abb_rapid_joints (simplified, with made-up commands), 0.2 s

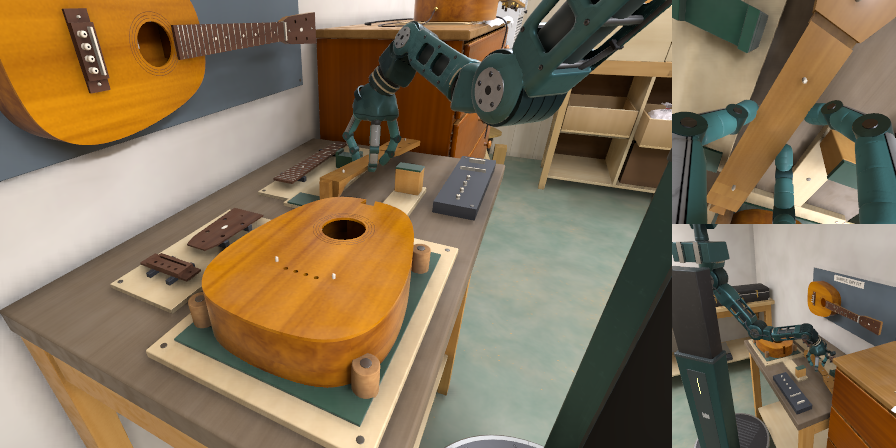R joints 88 35 69 27 -72 142, 153 -539 51, 5 0 -100, -64 76 -3, 47, tips 0 -35 153, 25 15 151, -26 15 151. Torso joints 745. Base. Camera 457 192 343, -25 -83 -50, -95 30 -2
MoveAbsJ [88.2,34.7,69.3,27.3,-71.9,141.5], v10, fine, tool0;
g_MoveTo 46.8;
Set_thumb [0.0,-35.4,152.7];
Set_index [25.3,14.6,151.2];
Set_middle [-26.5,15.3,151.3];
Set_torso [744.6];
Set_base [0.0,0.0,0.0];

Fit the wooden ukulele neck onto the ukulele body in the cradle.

MoveAbsJ [88.1,34.5,70.2,27.2,-72.4,141.6], v20, fine, tool0;
g_MoveTo 32.2;
Set_thumb [0.0,-26.0,150.5];
Set_index [21.3,9.6,149.7];
Set_middle [-22.5,10.3,150.3];
Set_base [-0.1,0.0,0.0];
